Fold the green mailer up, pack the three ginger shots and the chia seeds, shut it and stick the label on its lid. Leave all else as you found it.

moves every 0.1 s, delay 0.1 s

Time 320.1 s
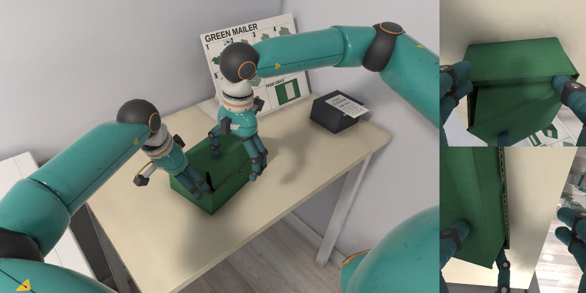C539 R511619387502600499577498437095t500443645i512555647m488556647e582561408 L481630382527591532431495572088t500553645i512449647m488447646e444575293

hold
Lt500498501
hold
R502504500499500499500t500502500
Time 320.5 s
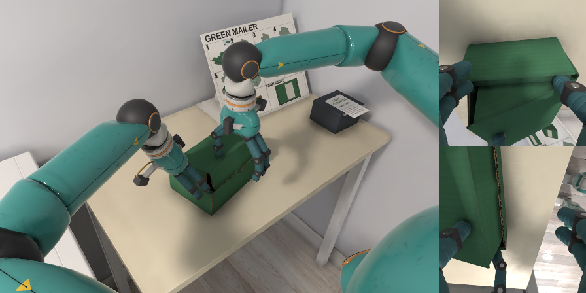C539 R512619386502600498577497437095t500444646i512555647m488556647e582561408 L481630382527591532431495572088t500553645i512449647m488447646e444575293

R505508499498500497500
R507512499497500497500
R506514499
R505515499t500501501 Lm500500501
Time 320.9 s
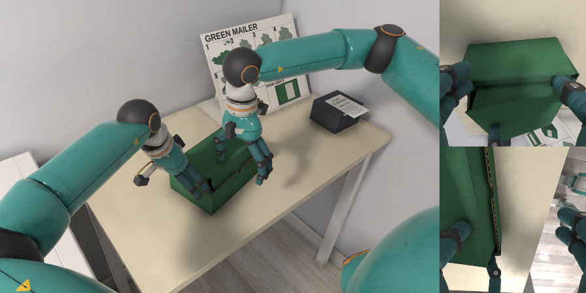C539 R514621386505600496577494437095t500444646i512555647m488556647e582562408 L481630382527591532431495572088t500553646i512449647m488447647e444574293

R504515498
R503513498 Lt500498500
R502510499
R501508500t500502500
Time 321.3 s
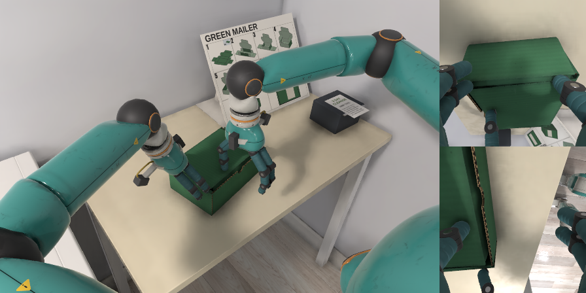C539 R516628384505600496577493437096t500443646i512555647m488556647e583565409 L481630382527591532431495572088t500553646i512449647m488447647e444574293

R501508501
R501506501
Rt500501500
R500504501t500501500 Lm500501501
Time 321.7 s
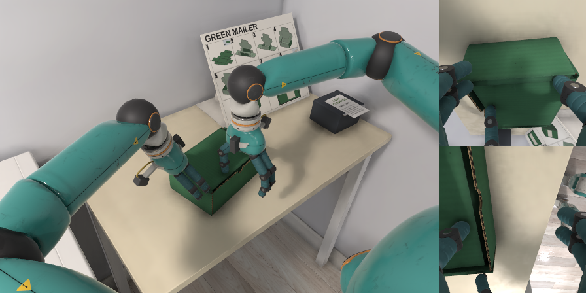C539 R516629384504600496577494437095t500443646i512555647m488556647e584566409 L481630382527591532431495573088t500553645i512449647m488447647e444575293

hold
Rt500501500
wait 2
R500497501 L502503501
R501488502 L501495500t500497501
R504476506500501501500t500499500 L500482499
R509470511503501503500t500499500 L498471496501499501500t500499500m500500499
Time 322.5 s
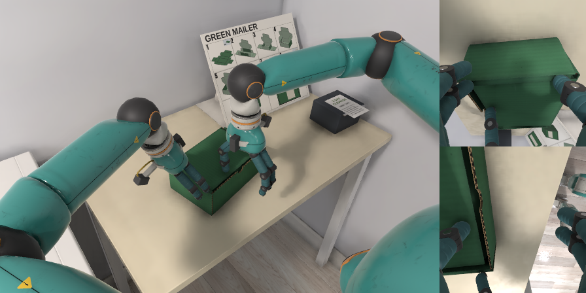C539 R516628385505600496577493437095t500444646i512555647m488556647e584565409 L481629382527591530431496573087t500553646i512449647m488448647e444574293

R513473519506502506500e526481503 L497470492502496503500t500501500
R515480526508503510500 L496474491504493505500t500502499
R516484530509504512500 L495477490504491506500
R516485531509504512500 L495477489504490506500e497480486
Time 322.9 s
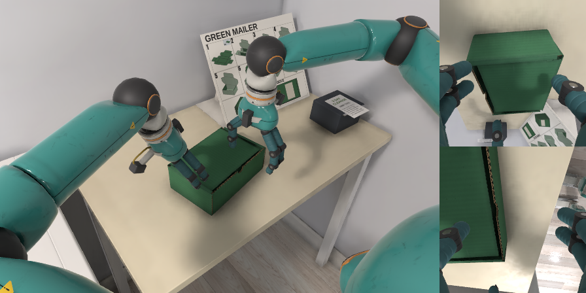C539 R520617391498600502576503435095t500443646i512555647m488556647e595558411 L480618380522591534429492570086t500552646i512449647m488448647e443567289

R516486532510503511500 L495478488504490507500e498478486
R515488530509503511500 L495480489504491506500
R509492518506502507500 L497488494503495503500
R503498506 L499497498501498501500
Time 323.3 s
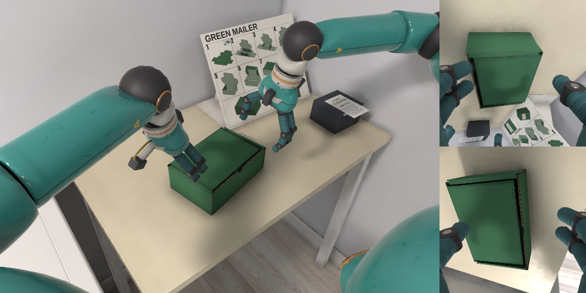C539 R526610405480597516570526433095t500443646i512556647m488556647e612556412 L478608375508590542421480558087t500553645i512449647m488448646e442559283

hold
hold
hold
hold
hold
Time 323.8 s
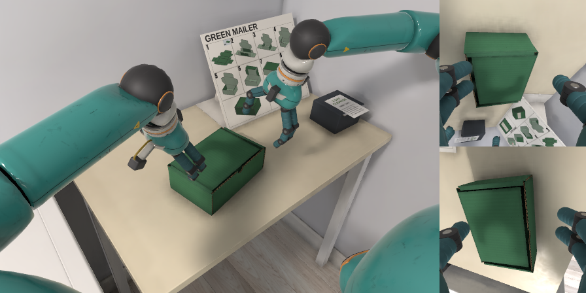C539 R527609409476595520568531433095t500443646i512556647m488556647e614556412 L478606374504590544419477554087t500553645i512449647m488448646e442558282

R500501499
hold
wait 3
L498500499 B500500498
L497500498500499500500 B500500496
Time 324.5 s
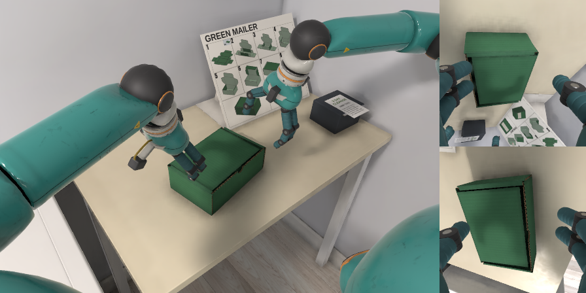C539 R528609408476595520568531433095t500443646i512556647m488556647e614556412 L477606374504590544419477555087t500553645i512449647m488448646e442558282

L496500496 B500501494
L495501495500499500500 B500501492
L494501494500498500500 B500501490
L493500493500497500500 B500501489
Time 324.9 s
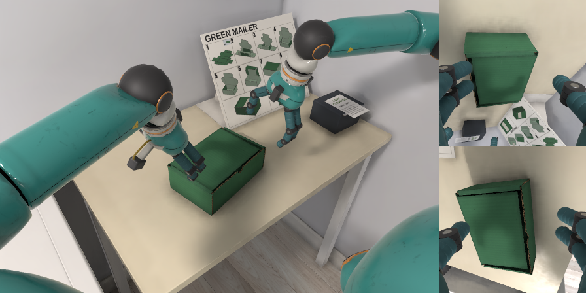C539 R530609409477595520566531432095t500443646i512556647m488556647e616556411 L477606374505590544420477555087t500553645i512449647m488448646e441558283

L492500492499497500500 B500501487
L491500491499497500500 B500502485
L490500490500497500500 B499502483
L489500489500496500500 B499502482
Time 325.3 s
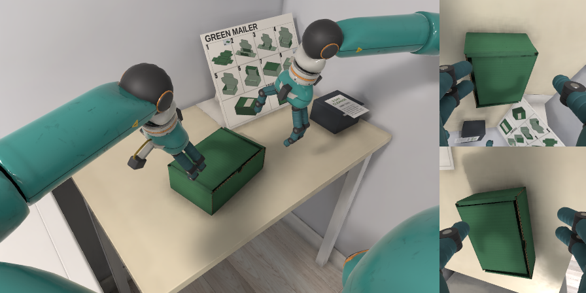C539 R535609411478595521563531429095t500443646i512556647m488556647e621556409 L477606375504590543419478555087t500553645i512449647m488448646e440558284

L489500488500496500500 B500502481
L488500488500496500500 B500502480
L486501488500496500500 B500502479
L487500486500496500500 B499502478
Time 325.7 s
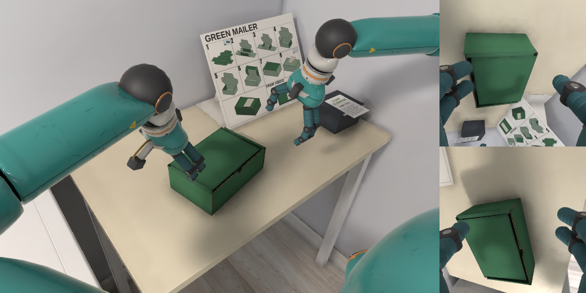C539 R542609412479595523559531425095t500443646i512556647m488556647e628556405 L477606374504590543419478554087t500553645i512449647m488448646e438558284

L487500486500495500500 B499502477
L486500485500495500500 B499502477
L485500486500495500500 B500503476
L486500486500495500500 B500503476
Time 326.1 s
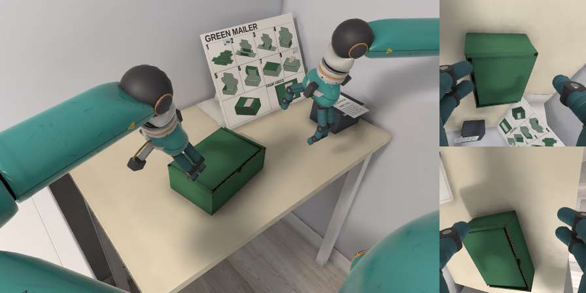C539 R551609413480595524554531421095t500443646i512556647m488556647e636556401 L477606374504590544419477554087t500553645i512449647m488448646e436558285

L486501486499495500500 B500502476
L486500485499496500500 B499502477
L486500486500496500500 B499502477
L486500486500495500500 B500503476
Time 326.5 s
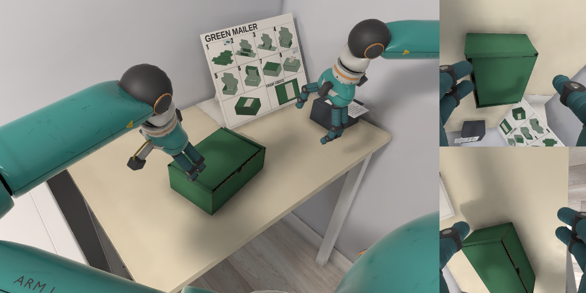C539 R559609414482595525549531418095t500443646i512556647m488556647e644556395 L477606374504590543419478555087t500553645i512449647m488448646e434557286

R500500500 L486500486500495500500 B500503477
L486500487500496500500 B500502478
L488500488500496500500 B499502480
L489500489500496500500 B499502481
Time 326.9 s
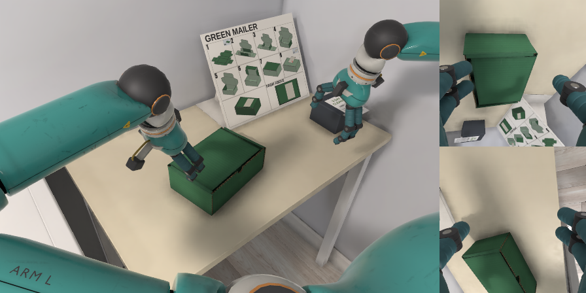C539 R569609414484595527542531415095t500443646i512556647m488556647e651556390 L477606374505590544419478555087t500553645i512449647m488448646e433556287

L489500489500497500500 B500502482
L489500490500497500500 B500502483
L491501491499497500500 B500501484
L492500491499497500500 B500501486
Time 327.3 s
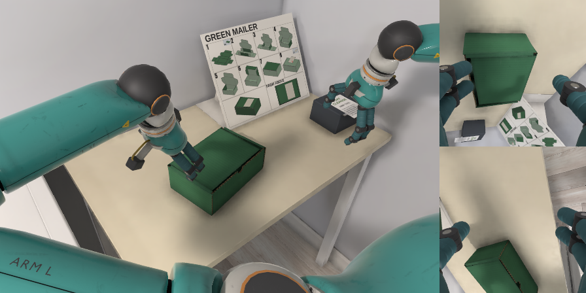C539 R575609414486595527537531412095t500443646i512556647m488556647e656556385 L477606375505590544419478555087t500553645i512449647m488448646e432555287

L493500492500497500500 B500501488
L494500494 B499501490
L495500495500498500500 B499501491
L497500496 B500501493
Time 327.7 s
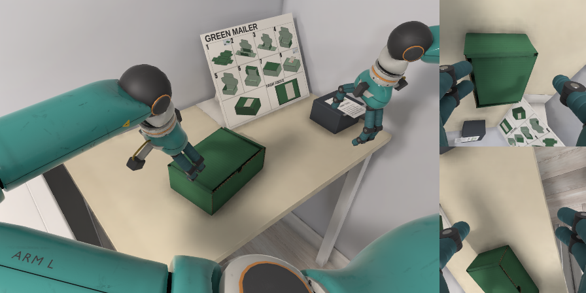C539 R580609413486595528534531411095t500443646i512556647m488556647e660556381 L477606374505590544419478555087t500553645i512449647m488448646e432554288

L497500498 B500501495
hold
L499500499
hold
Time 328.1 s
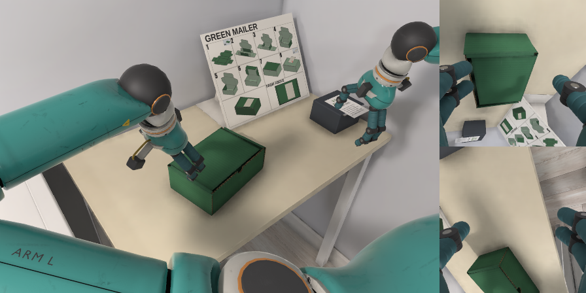C539 R581609413487595528533531411095t500443646i512556647m488556647e661556379 L477606374505590543419478555087t500553645i512449647m488448646e432554288

hold
hold
R509501509505498502500t500507500i500493500m500493500 Lt500494500i500504500m500505500
R519502518509496504500t500512500i500488500m500488500
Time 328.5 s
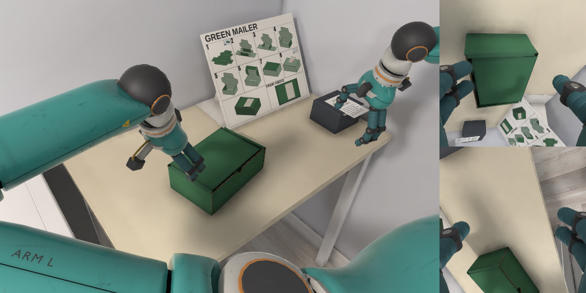C539 R581609413487595528533531411095t500443646i512556647m488556647e661556379 L477606374505590543419478555087t500553645i512449647m488448646e432554288

R523502522510496505500t500511500i500488500m500488500 Li500504500m500505500
R522503522511496505500t500507500i500488500m500488500 L501500500i500505500m500505500
R522503522511496506500t500504500i500488500m500488500 Lm500505500
R522502522511496506500t500504500i500488500m500488500 Lt500498500i500505500m500505500
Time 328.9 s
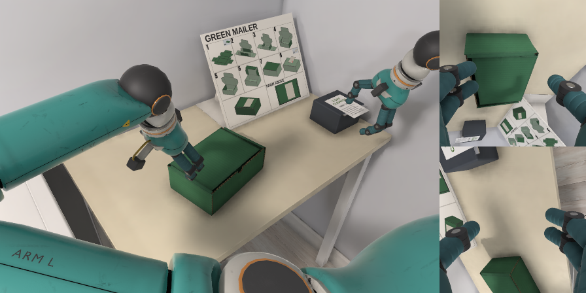C539 R591610424477588542536548420069t500455646i512541647m488541647e672558373 L477606374505590543419478555076t500547645i512454647m488455646e432554288

R522502522511495505500t500506500i500488500m500488500 L501500500t500497500i500505500m500505500
R522503522511495505500t500510500i500488500m500488500 Lt500497500i500505500m500505500
R522503522511496505500t500512500i500495500m500495500 Lt500495500i500505500m500505500
R522503522511496505500t500512500i500495500m500495500 Lt500495500i500505500m500505500
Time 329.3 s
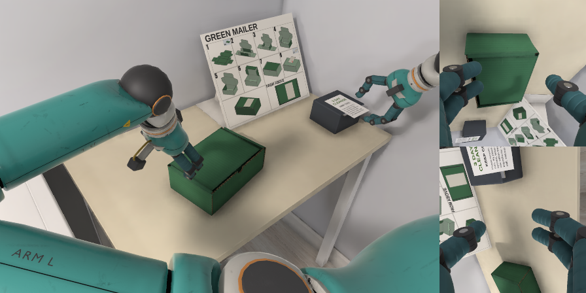C539 R600611434467578553536563431047t500463646i512527647m488527647e682560365 L477606374505590543419478555067t500545645i512459647m488460646e432554288

R522503522511496505500t500502500i500498500m500499500 L500500500500499500500t500495500i500505500m500505500
R522504522511496505500t500508498i500490498m500490498 Lt500495500i500505500m500505500
R522505522511496505500t500504500i500498500m500498500 L501500500t500495500i500505500m500505500
R520506520511496505500t500509498i500495499m500495499 Lt500495500i500505500m500505500
